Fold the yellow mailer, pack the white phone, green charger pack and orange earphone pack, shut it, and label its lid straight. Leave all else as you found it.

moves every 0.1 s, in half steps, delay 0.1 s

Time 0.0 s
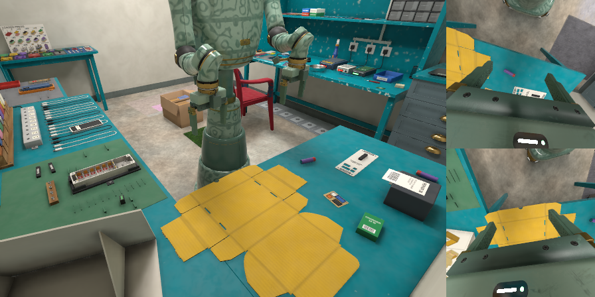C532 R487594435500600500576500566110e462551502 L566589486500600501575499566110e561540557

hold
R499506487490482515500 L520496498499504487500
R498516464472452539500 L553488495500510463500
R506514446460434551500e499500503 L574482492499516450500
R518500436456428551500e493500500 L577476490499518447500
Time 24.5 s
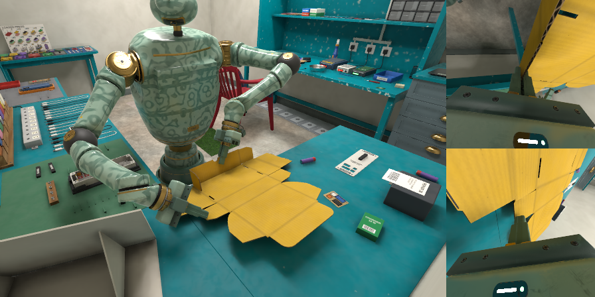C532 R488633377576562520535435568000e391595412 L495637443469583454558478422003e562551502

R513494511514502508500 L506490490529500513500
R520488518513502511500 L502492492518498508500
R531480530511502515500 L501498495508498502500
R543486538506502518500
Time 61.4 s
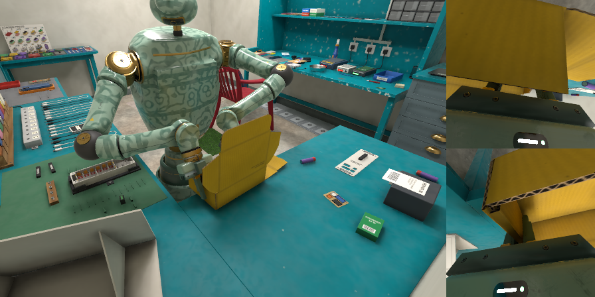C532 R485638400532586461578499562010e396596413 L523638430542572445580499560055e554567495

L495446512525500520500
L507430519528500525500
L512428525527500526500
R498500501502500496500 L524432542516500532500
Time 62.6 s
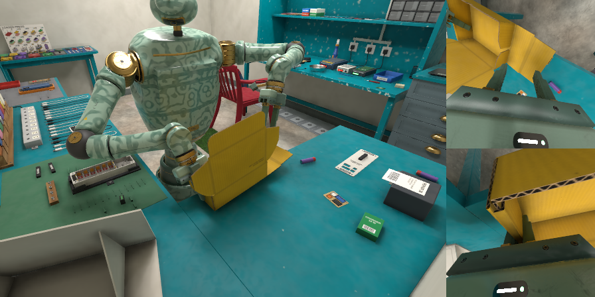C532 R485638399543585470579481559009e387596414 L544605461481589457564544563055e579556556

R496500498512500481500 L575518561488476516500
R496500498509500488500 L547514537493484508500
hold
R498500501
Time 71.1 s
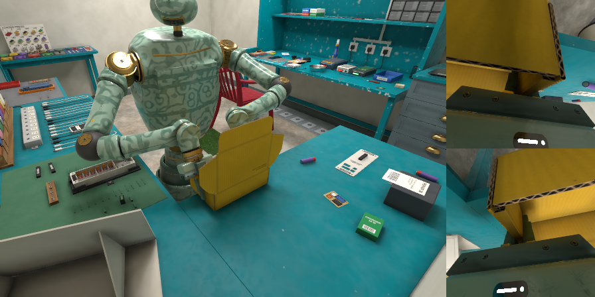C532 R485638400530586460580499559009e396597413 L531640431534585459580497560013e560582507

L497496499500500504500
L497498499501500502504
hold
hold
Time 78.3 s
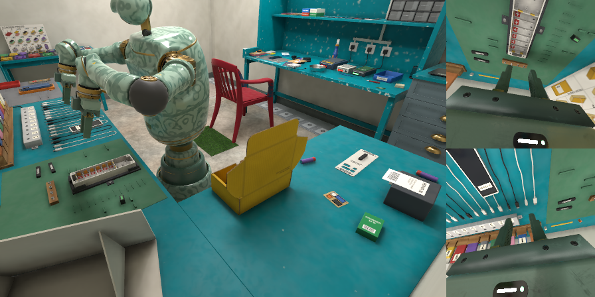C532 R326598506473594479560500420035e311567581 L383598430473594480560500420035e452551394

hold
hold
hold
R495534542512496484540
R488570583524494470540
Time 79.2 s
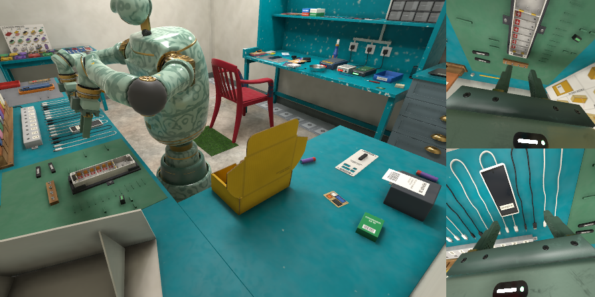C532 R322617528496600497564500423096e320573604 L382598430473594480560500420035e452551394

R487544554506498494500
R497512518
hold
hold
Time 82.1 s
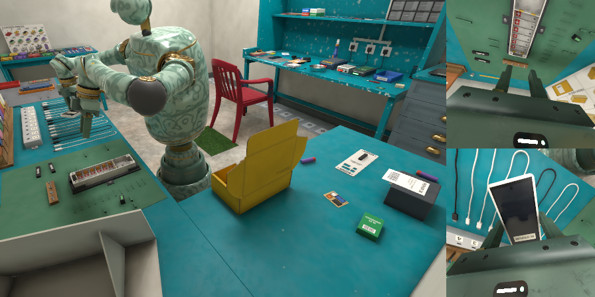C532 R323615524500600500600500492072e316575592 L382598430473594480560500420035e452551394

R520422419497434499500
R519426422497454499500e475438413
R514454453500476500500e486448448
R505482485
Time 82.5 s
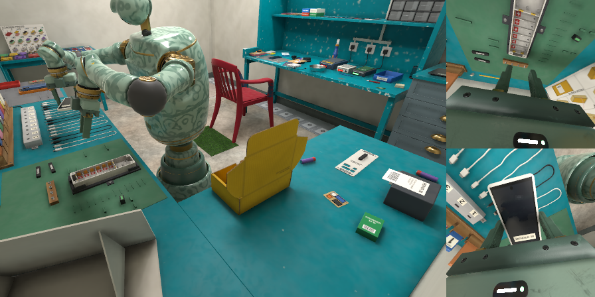C532 R327599508500600500593500536072e310564575 L383598430473594480560500420035e452551394

hold
R499500503
hold
hold
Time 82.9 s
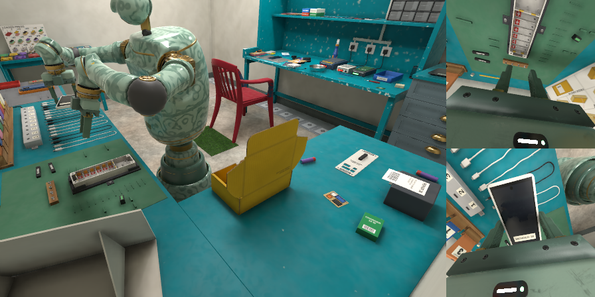C532 R328598507500600500593500537072e310564575 L382598430473594480560500420035e452551394

hold
R499500503
hold
hold
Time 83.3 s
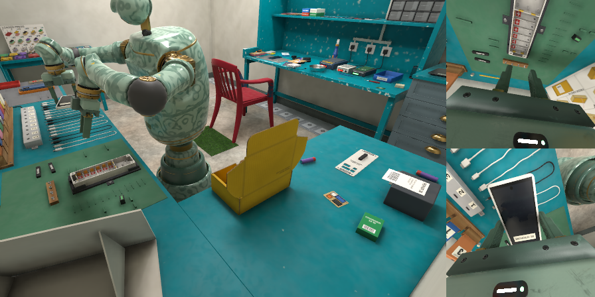C532 R327599507500600500593500537072e310564575 L383598430473594480560500420035e452551394

hold
B499498500
B495492500
B492487500
B493488500
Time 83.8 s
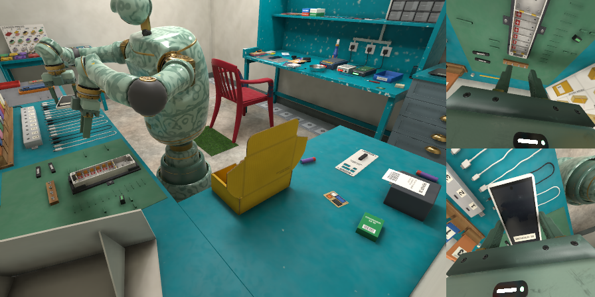C532 R327599509500600501593500537072e310564578 L382598432473594480560500420035e452551398

B496495501
R501498495500500500500 B496503505
R503498494 B491509511
B485514518
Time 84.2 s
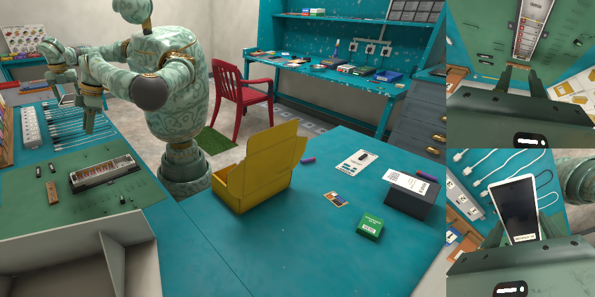C532 R328599511500600500592500538072e312564578 L384598434473594479560500420035e456551399

B479519524
B474523530
B470526535
B466529539
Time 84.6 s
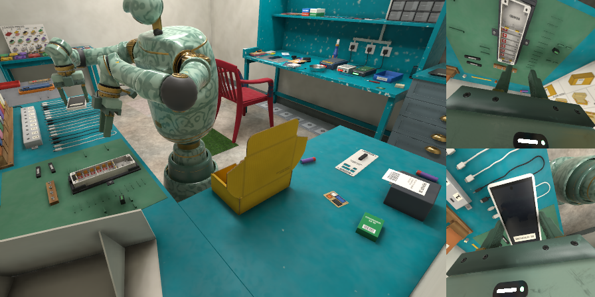C532 R344599501500600500589500545072e323564565 L406598429475594477567500425035e483551400

B463531543
B461533545
B459535547
B458535548
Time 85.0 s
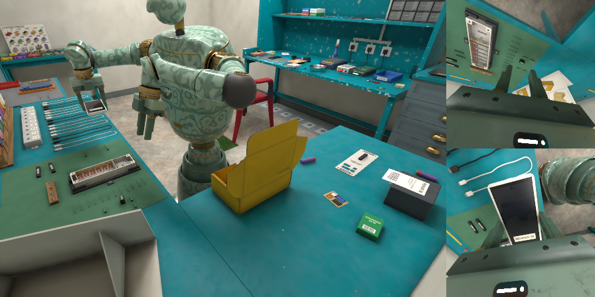C532 R372599488500600500582500557072e343564548 L443598425478594474576500435035e525551407

B458535548
B459535547
B461533545
B464530541
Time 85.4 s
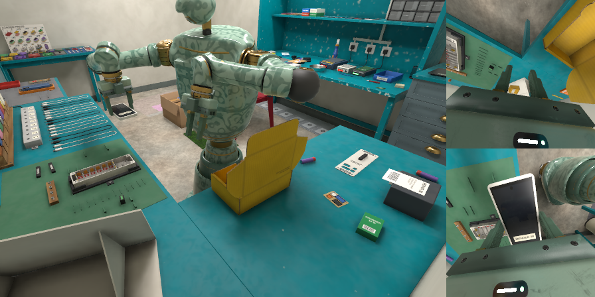C532 R405599478500600500573500568072e366564533 L484598426482594471585500447035e566551420

B467528538
B471526534
B476522529
B480517523
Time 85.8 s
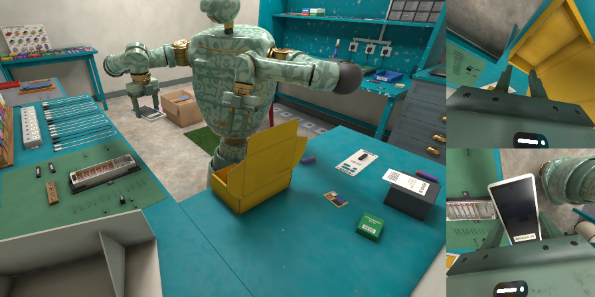C532 R430598473500600500565500576072e385564524 L515598431485594469590500457035e595551433

B486512517
B492508510
hold
hold
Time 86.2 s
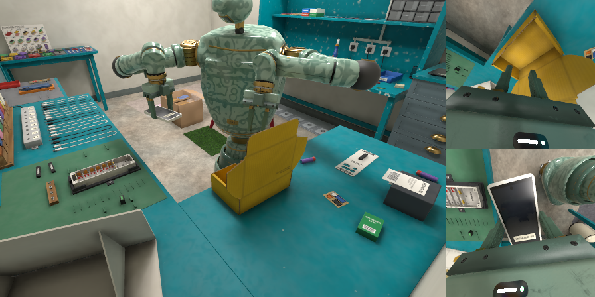C532 R440598472500600500561500579072e391564522 L527598433486594469592500461035e605551438

hold
hold
hold
hold
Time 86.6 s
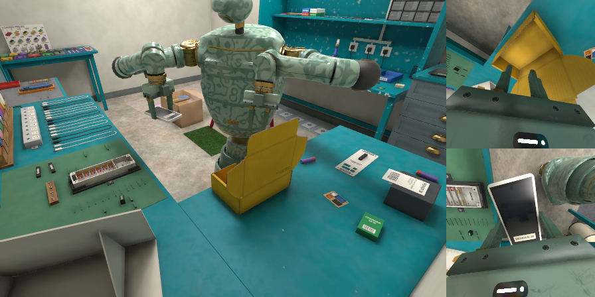C532 R440599472500600500562500579072e391564522 L526598433487594469592500461035e604551437

hold
hold
hold
L549486518514522492540
L601474534529544483540
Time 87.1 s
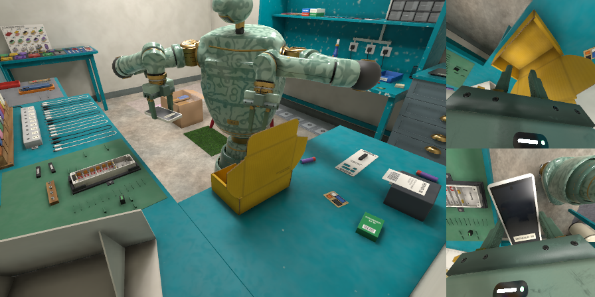C532 R440599472500600500561500579072e391564522 L527598434487595470591500458035e609551440

L623468540535550480529
L622470538532548479500
L619478526523538484500
L623486512515524489500
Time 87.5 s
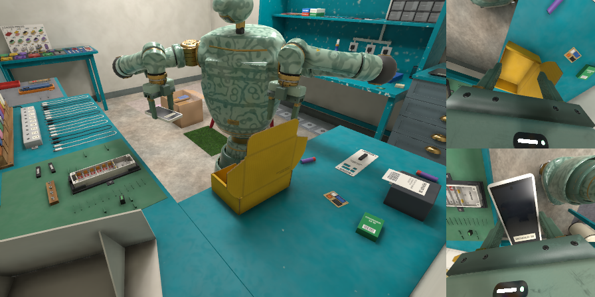C532 R440599472500600500561500579072e391564522 L553591442494600497571502429075e629550455

L622500494499502498500
L616514477484484505500
L605526458470468513500
L591534442463458517500
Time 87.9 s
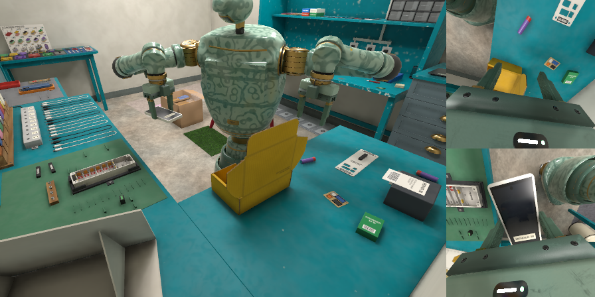C532 R440599472500600500561500579072e391564522 L578592439493599492572500431075e645555481

L582540427464460518500e528530600
L572546412470470515500e516532563
L558550401479482512500e504522514
L544550396488496507500
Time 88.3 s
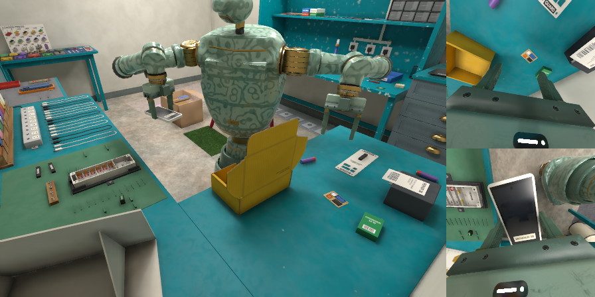C532 R440598472500600500562500579072e391564522 L595602422486593467588497452075e649561494

L528552393497510502500
L521554393503518498500
L517552393507520496500
L514552393507520496500
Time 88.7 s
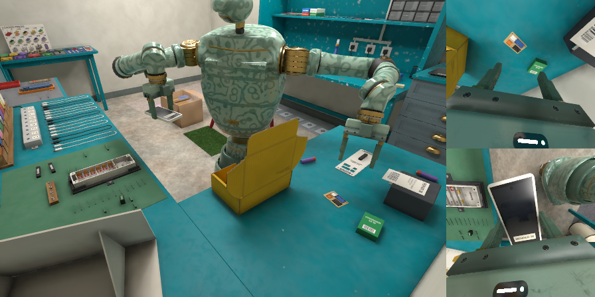C532 R440599472500600500562500579072e391564522 L601614399481593469583499445075e644558477

L514552393505522497500
L514548400505520497500
L508530438502512496500
hold
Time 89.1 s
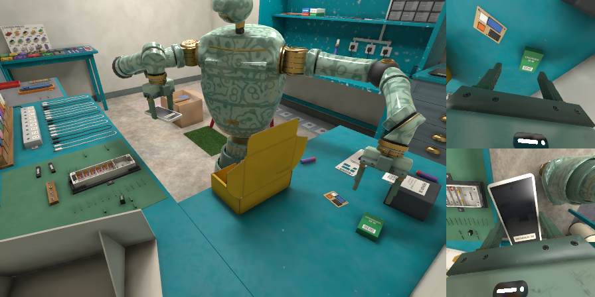C532 R440599472500600500562500579072e391564522 L604625377478595478574501433075e632557458

hold
L503498501
hold
hold
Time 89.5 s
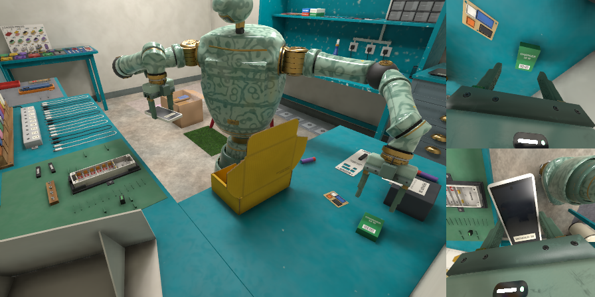C532 R440599472500600500561500579072e391564522 L604625376479595477574500432075e632557458

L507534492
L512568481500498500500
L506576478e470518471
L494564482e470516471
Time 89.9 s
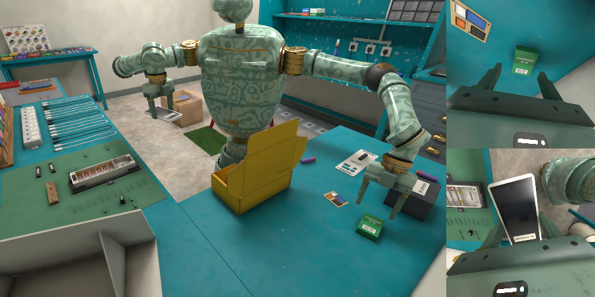C532 R440599472500600500562500579072e391564522 L605635374479595478574500433075e627560453

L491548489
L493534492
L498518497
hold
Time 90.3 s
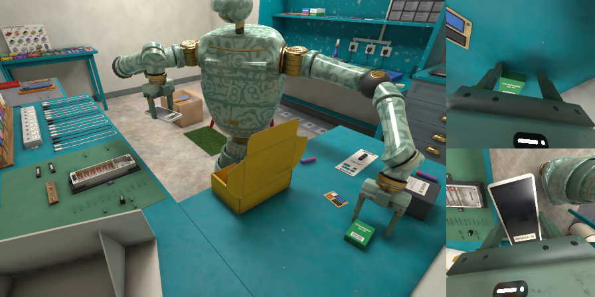C532 R440598472500600500561500579072e391564522 L604644371479595477574500433075e623563450

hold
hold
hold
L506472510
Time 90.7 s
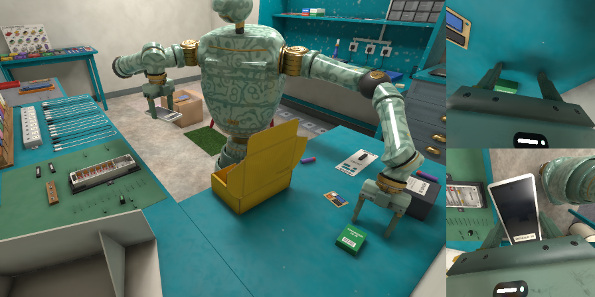C532 R440599472500600500561500579072e391564522 L604644371479595477574500433075e623563450

L510436522500504500500
L513416527498506501500
L513422527
L507452517500502500500
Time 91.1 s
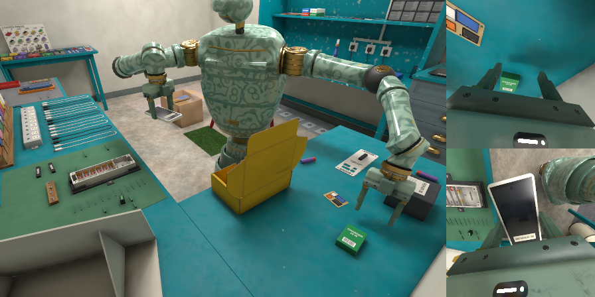C532 R440599472500600500562500579072e391564522 L606631376478595477572500431075e631558457

L503484505502502499500
L500498500
hold
hold
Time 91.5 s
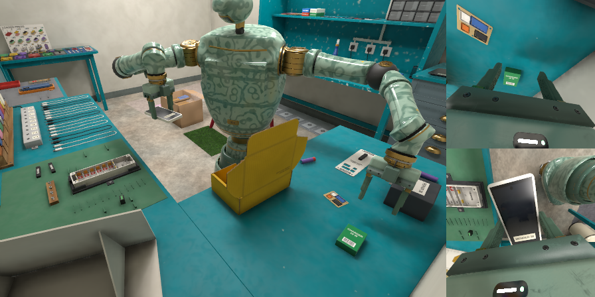C532 R440599472500600500562500579072e391564522 L606627377479595478572500430075e632557458

hold
B501499500
B505497500
B511495500
B516492500
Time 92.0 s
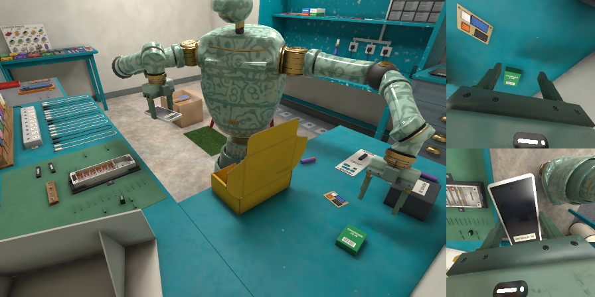C532 R439598471500600500561500579072e389564520 L605627376478595478572500430075e630557456

B519490500
B521489500
B522488500
B521488500
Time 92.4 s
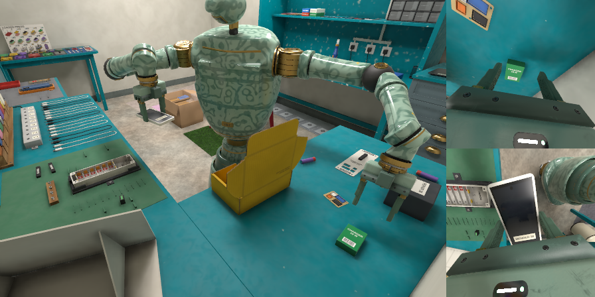C532 R431599465500600500562500579072e381564514 L598627369479595478572500430075e622557450

B519490500
B516492500
B512494500
B506496500
